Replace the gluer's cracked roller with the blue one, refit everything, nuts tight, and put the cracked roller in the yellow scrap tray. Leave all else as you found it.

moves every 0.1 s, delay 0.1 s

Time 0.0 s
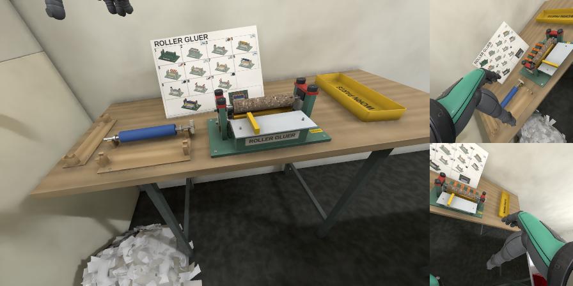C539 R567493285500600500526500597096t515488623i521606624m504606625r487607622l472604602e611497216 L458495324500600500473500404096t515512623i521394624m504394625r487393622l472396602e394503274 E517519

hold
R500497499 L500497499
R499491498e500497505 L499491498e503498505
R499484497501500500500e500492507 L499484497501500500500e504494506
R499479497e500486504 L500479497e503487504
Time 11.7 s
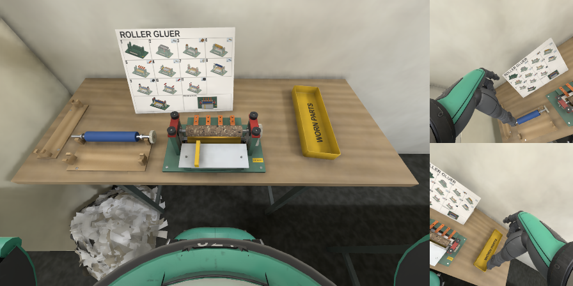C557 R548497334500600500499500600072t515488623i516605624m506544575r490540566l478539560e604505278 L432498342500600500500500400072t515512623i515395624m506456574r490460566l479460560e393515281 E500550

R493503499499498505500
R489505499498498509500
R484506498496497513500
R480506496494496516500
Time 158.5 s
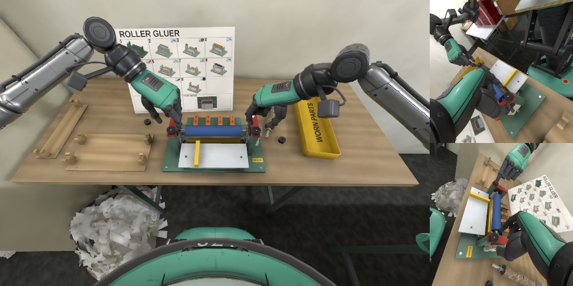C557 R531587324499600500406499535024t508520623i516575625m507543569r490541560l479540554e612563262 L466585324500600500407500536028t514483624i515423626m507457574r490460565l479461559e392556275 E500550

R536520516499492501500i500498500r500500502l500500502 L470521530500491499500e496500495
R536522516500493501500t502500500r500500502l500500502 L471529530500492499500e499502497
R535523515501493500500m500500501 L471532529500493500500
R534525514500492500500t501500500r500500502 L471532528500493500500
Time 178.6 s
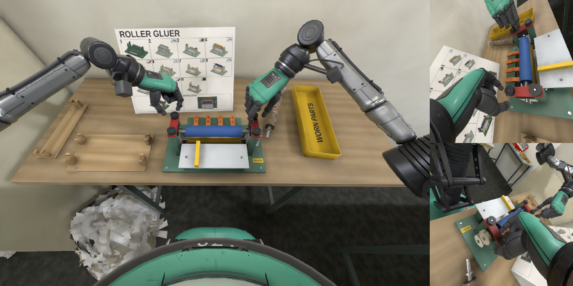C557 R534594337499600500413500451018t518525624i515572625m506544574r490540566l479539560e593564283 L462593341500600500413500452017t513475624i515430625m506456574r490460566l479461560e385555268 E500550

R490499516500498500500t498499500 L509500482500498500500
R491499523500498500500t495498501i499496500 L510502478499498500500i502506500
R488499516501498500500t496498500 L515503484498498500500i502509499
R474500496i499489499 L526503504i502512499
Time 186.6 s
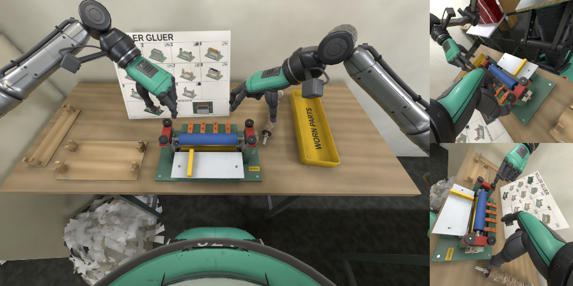C557 R525584331500600500408500538096t516488623i524605625m507606625r490540566l479539560e606565270 L463583331500600500408500539032t515486624i515421625m506456574r490460566l479461559e394553278 E500550

hold
hold
hold
hold
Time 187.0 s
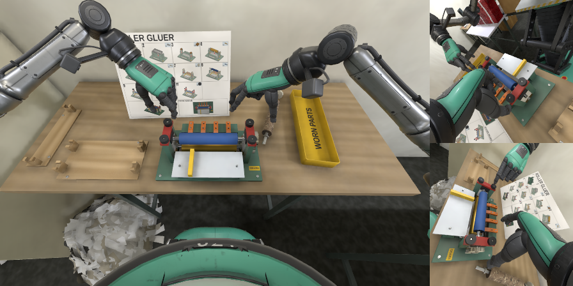C557 R525584331500600500408500538096t516488623i524605625m507606625r490540566l479539560e606565270 L463583331500600500408500539032t515486624i515421625m506456574r490460566l479461559e394553279 E500550

hold
hold
hold
hold
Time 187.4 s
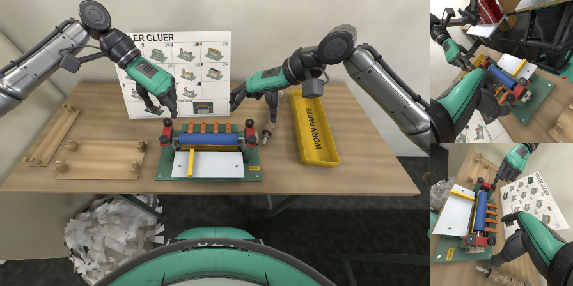C557 R525584331500600500408500538096t516488623i524605625m507606625r490540566l479539560e606565270 L463583331500600500408500539032t515486624i515421625m506456574r490460566l479461559e394553279 E500550

hold
R505499505t499508501i500496501m500497500 L496494494
R511500511t499514501i500490501m500491500 L493488488
R514506515t500515501i500489500m500488500 L491486486
R515512516t500513500m500488500 L491486487
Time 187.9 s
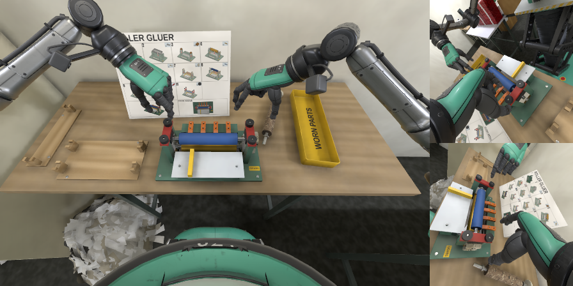C557 R528584334500600500408500538085t515498624i523597627m506600625r490540566l479539560e606565270 L461580327500600500408500539032t515486624i515421625m506456574r490460566l479461559e392552277 E500550

R516516517t500513500i500492499m500488500 L491486487
R516516517t500508500i500489500m500488500 L491486487
R515516516i500499500m500499500 L491486487
R515516516500499500500t501511499i500497500m500498499r500500499l500501499 L491486487
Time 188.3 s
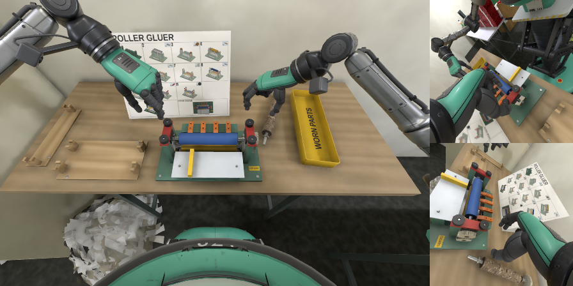C557 R535592342499600500408500538058t515512624i523585625m506585625r490540566l479539560e606566270 L456574321500600500408500539032t515486624i515421625m506456574r490460566l479461559e387549272 E500550

R515516517t500501500i500498500m500497500r500501500l500501500 L491486487
R516515517i500495500 L491486487
R516515517501500499500i500496500m500495500l500500501 L491486487
R515516516t500508499i500496500r500500499l500500499 L492487487
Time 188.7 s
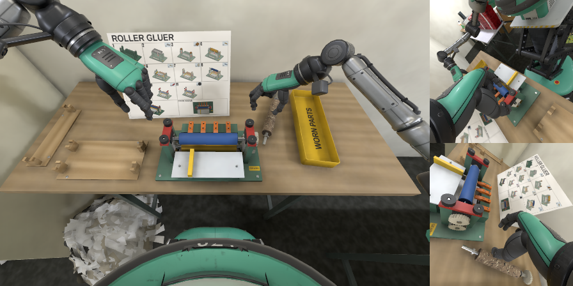C557 R541598348499600499407500537053t515514624i523583625m506583625r490541566l479540560e604567271 L453568316500600500408500539032t515486624i515421625m506456574r490460566l479461559e384547268 E500550

R515516516t500499500i500498500m500498500r500499500l500499500 L495493492
R516516516t500498500
R516516517 L500500500
R515516517
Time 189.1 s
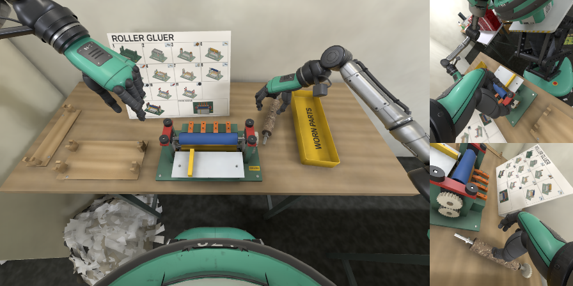C557 R548606356500600500407500537051t515514624i523580625m506580625r490540566l479539560e601568273 L451566313500600500408500539032t515486624i515421625m506456574r490460566l479461559e382546266 E500550

R515515517
R515515516
R515516516
R514514516500499500500
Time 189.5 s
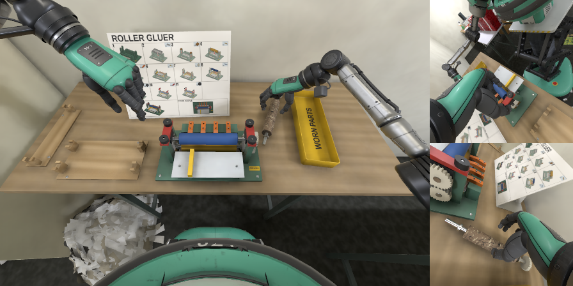C557 R555613364500600500407500537052t515513624i523580625m506580625r490540566l479539560e597568277 L451566313500600500408500539032t515486624i515421625m506456574r490460566l479461559e382546266 E500550

R509508510
R504503503
hold
hold
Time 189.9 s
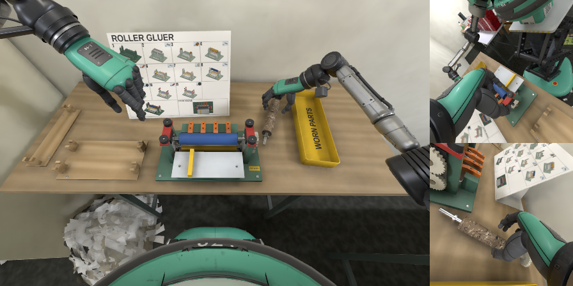C557 R557615366499600499407500536052t515513624i523580625m506580625r490540566l479539560e595568279 L451566313500600500408500539032t515486624i515421625m506456574r490460566l479461559e382546266 E500550

R499512499t500503500i500497500m500497500
R498523498t500505500i500495500m500495500
R499523498i500495500m500495500
R500516500t500504500i500495500m500495500
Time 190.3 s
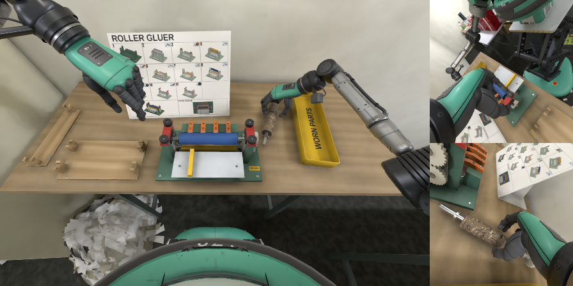C557 R557623366499600500407500536044t515517624i523576625m506576625r490540566l479539560e594570278 L451566313500600500408500539032t515486624i515421625m506456574r490460566l479461559e382546266 E500550

R500508500t500504500i500495500m500495500
Ri500495500m500495500
Rt500504500i500495500m500495500
Rt500504500i501500500m500501500
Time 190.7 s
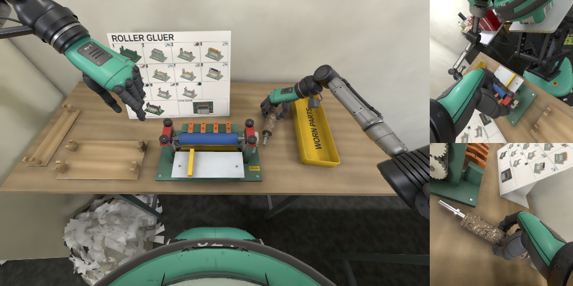C557 R557625366499600500407500536036t515520624i524571626m506572625r490540566l479539560e593571279 L451566313500600500408500539032t515486624i515421625m506456574r490460566l479461559e382546266 E500550

Rt500505499i500497499m500497499
Rt501518496i499491498m500491497r500501498l500501498
Rt502528491i498484495m499484494r500500497l501500497
Rt503532489i498482495m499483494r500500497l501501497
Rt503532489i498482495m499483494r500500497l501501497
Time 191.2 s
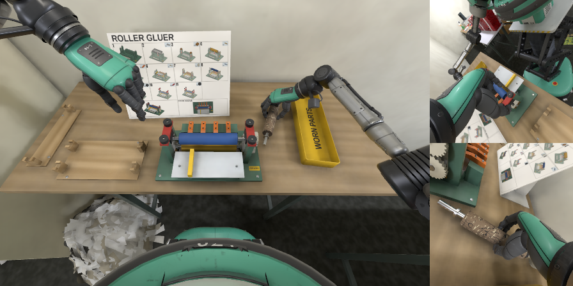C557 R557625366500600500407500536031t515523624i524569625m506570625r490540564l479539557e593571278 L451566313500600500408500539032t515486624i515421625m506456574r490460566l479461559e382546266 E500550

R500497500r500500497
R500489500r500500497l500500498
R501478500t503533488r500500497l500500498
R506465499500496500500
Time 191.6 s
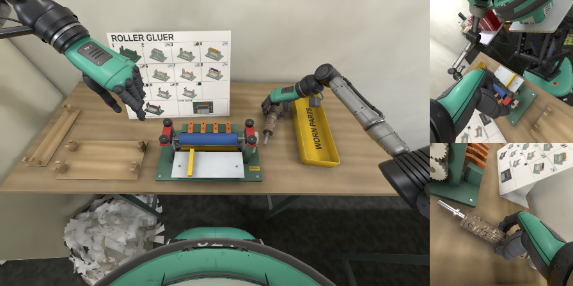C557 R557621366500600500407500536031t515523624i524569625m506569625r490540560l479540554e594570278 L451566313500600500408500539032t515486624i515421625m506456574r490460566l479461559e382546265 E500550

R514459496500492500500r500501497l500501498
R529469492500491500500
R543485489499491500500
R552497488498491500500r500501499l500501499
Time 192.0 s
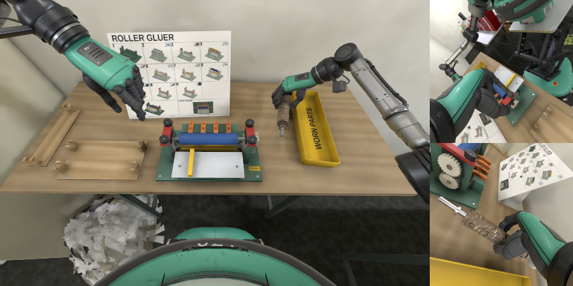C557 R569610363500600499403500524029t515524624i524568625m506569625r490541557l479541552e599564278 L451566313500600500408500539032t515486624i515421625m506456574r490460566l479461559e382546266 E500550

R553502489499492500500
R551504488499492500500
R547503488499492500500r499501499l500500499
R529501492
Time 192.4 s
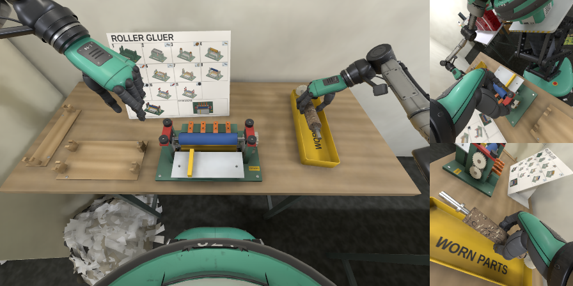C557 R590612358499600498401499512029t515525624i524568625m506569625r490542557l478542551e601560279 L451566313500600500408500539032t515486624i515421625m506456574r490460566l479461559e382546266 E500550

R510499497
hold
R499497500500500499500
hold
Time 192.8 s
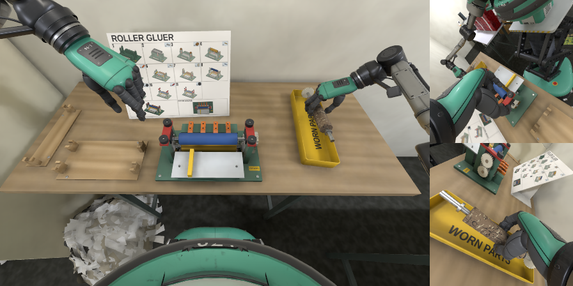C557 R593612358499600497401500511029t515525624i524568625m506569625r490542556l478542551e601559280 L451566313500600500408500539032t515486624i515421625m506456574r490460566l479461559e382546266 E500550

hold
R499504499505500499500e508503490
R498509498509499498500e513508481
R498512497511499499500e513511478
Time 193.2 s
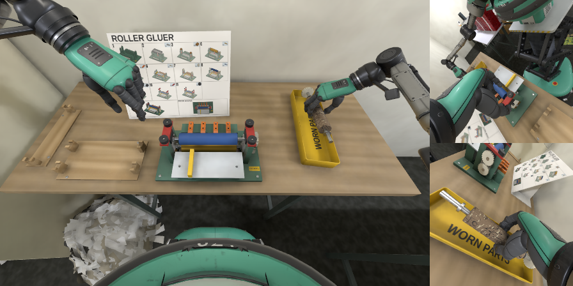C557 R593614358501600502401500511029t515525624i524568625m506569625r490542556l478542551e602560278 L451566313500600500408500539032t515486624i515421625m506456574r490460566l479461559e382546265 E500550

R499512497511500499500e512510480 L500499499
R500514498507500499500
R499517499
R499515500
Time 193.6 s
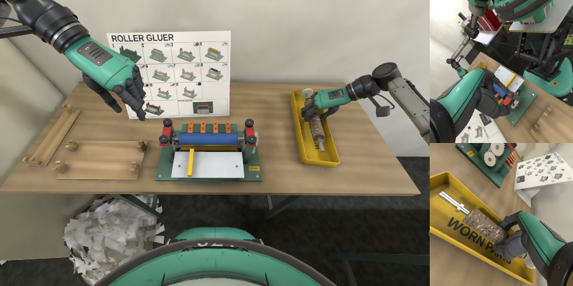C557 R593622358502599514401500510029t515525624i524568625m506569625r490542556l478542551e606565271 L451566314500600500408500539032t515486624i515421625m506456574r490460566l479461559e382546266 E500550

R500509500
R500503499
hold
hold
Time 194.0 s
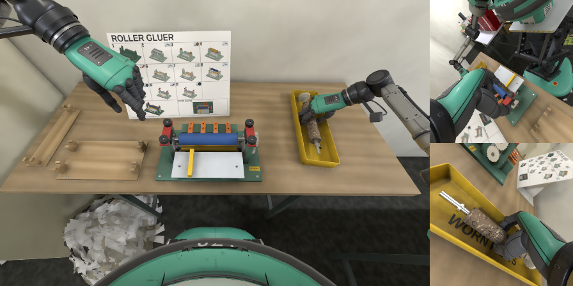C557 R593625357502599514401500510029t515525624i524568625m506569625r490542556l478542551e605566271 L451566313500600500408500539032t515486624i515421625m506456574r490460566l479461559e382546266 E500550

hold
R500499500t503523493i498488497m500487495r500501500
R500498500t501508498i499496499m500496498r500501500
Rt500499500i500501500m500501500r500499500
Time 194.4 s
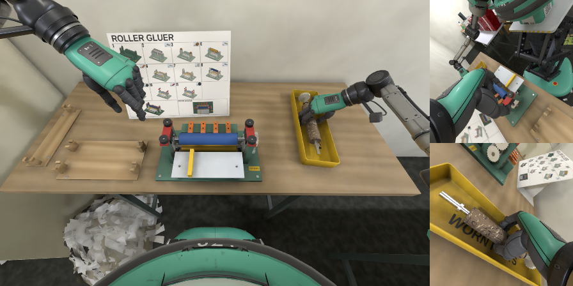C557 R593625357502599514401500510030t516524624i524568625m507569625r490543556l478542551e605566271 L451566313500600500408500539032t515486624i515421625m506456574r490460566l479461559e382546266 E500550

Rt499499500i500501500r500499500
Rt499499500i500501500m500502500
Rt499499500i500502500m500502500
R500498500t500496500i500505500m500505500r500500501l500499501
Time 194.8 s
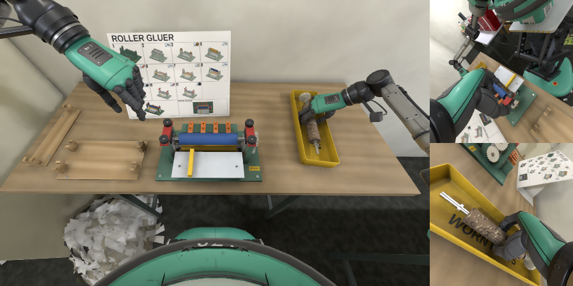C557 R593624358502599514401500510035t515521624i524571626m506572625r490542556l478542551e605565271 L451566314500600500408500539032t515486624i515421625m506456574r490460566l479461559e382546266 E500550

R500496500t500492500i500510500m500509500r500498503
R500484499t500493500i500508500m500510500r500499506l500499504
R499471499t500496500i500504500m500508500l501498505
R500463499m500502500r500500503l501499506
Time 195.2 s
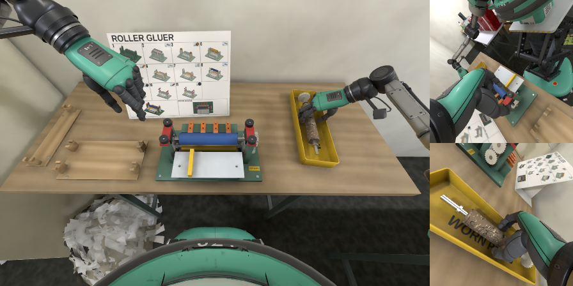C557 R593618358502599514401500510052t515514624i524580626m506582625r490541561l478540554e607564270 L451566313500600500408500539032t515486624i515421625m506456574r490460566l479461559e382546266 E500550

R500462498m500498500r500500502l501500503
R500461495t500501500r500500502l500500503
R499459491500500501500m500498500r500500502
R500456487r500500502
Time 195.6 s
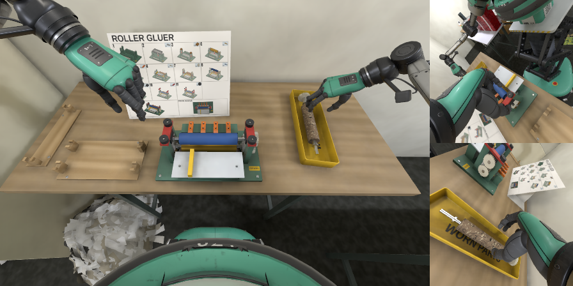C557 R593603356502599514401500510051t515514624i524580626m506580625r490541564l478539558e610560269 L451566313500600500408500539032t515486624i515421625m506456574r490460566l479461559e382546266 E500550

R500455483r500500502l501500501e515484488
R500454482
R500457484
R500474490
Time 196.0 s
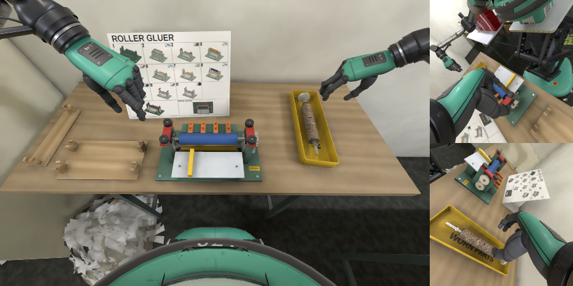C557 R593582349502599515401500510050t515514624i524580626m506580625r490540566l479539560e617553263 L451566314500600500408500539032t515486624i515421625m506456574r490460566l479461559e382546266 E500550

R500491497
hold
hold
hold
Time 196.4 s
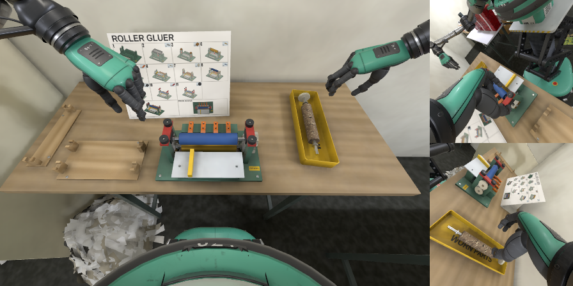C557 R593579348501599514401500510050t515514624i524580626m506580625r490540566l479539560e617552262 L451566313500600500408500539032t515486624i515421625m506456574r490460566l479461559e382546266 E500550

hold
hold
hold
hold
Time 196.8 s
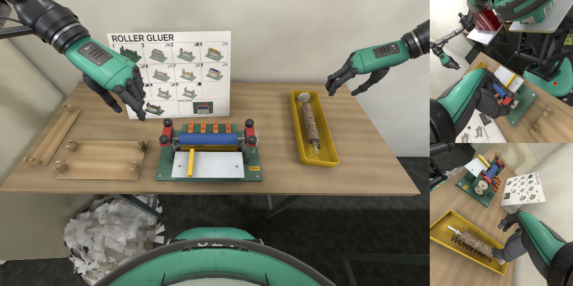C557 R593579348501599514401500510050t515514624i524580626m506580625r490540566l479539560e617552263 L451566314500600500408500539032t515486624i515421625m506456574r490460566l479461559e382546266 E500550

hold
hold
hold
hold
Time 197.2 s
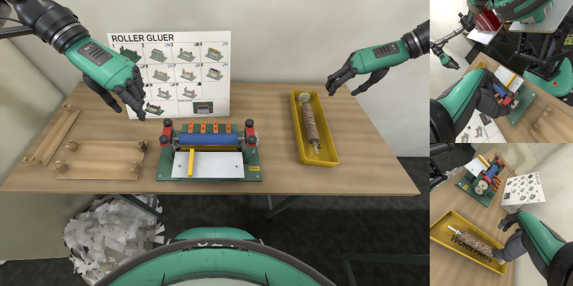C557 R593580348501599514401500510050t515514624i524580626m506580625r490540566l479539560e617552262 L451566314500600500408500539032t515486624i515421625m506456574r490460566l479461559e382546266 E500550

done
